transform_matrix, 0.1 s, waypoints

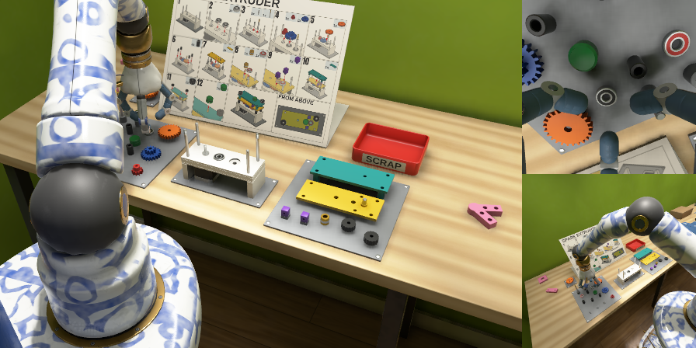R 570 207 26, 1 0 -100, 91 41 1, 40, tips 0 -28 133, 24 14 133, -24 14 133. Base. Camera -343 -363 694, 75 25 -62, 31 -95 -1
matrix: -0.407 0.914 0.006 0.570 0.914 0.407 0.001 0.207 -0.002 0.006 -1.000 0.026; gripper: 0.040; thumb: 0.000 -0.028 0.133; index: 0.024 0.014 0.133; middle: -0.024 0.014 0.133
base: 0.000 0.000 0.000

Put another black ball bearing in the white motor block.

matrix: -0.410 0.912 0.011 0.569 0.912 0.410 0.003 0.206 -0.002 0.011 -1.000 0.026; gripper: 0.039; index: 0.023 0.013 0.132; middle: -0.023 0.014 0.133
